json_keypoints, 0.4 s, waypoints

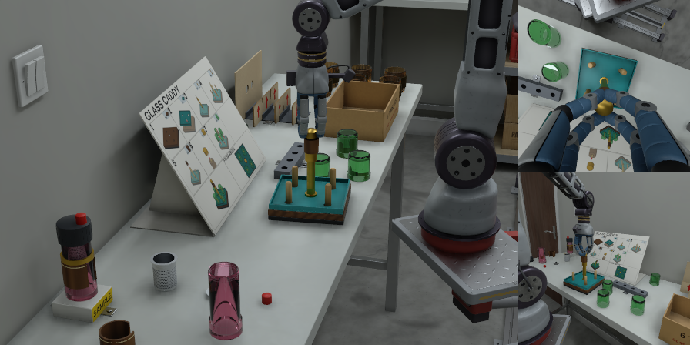R 600 -156 1004, 0 0 -100, 27 96 0, 0, tips 19 -4 146, 18 7 146, -18 6 147, -18 -5 147. Base. Camera 1241 1464 1672, -28 -87 -40, -95 31 -2
{"arm": {"points": [599.9, -155.1, 1123.8, 597.6, -165.3, 1003.9, 603.0, -146.0, 1003.8], "thumb": [18.7, -3.9, 145.9], "index": [18.4, 7.0, 145.6], "middle": [-18.4, 5.7, 146.5], "ring": [-18.4, -4.9, 146.6]}, "base": [0.0, 0.0, 0.000]}

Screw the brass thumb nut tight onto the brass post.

{"arm": {"points": [599.8, -155.8, 1124.1, 591.1, -159.6, 1004.0, 609.3, -151.5, 1004.1], "thumb": [18.1, 8.1, 139.7], "index": [18.4, -9.6, 137.2], "middle": [-18.4, -14.8, 136.0], "ring": [-18.4, 14.8, 136.1]}, "base": [0.1, 0.1, 0.000]}
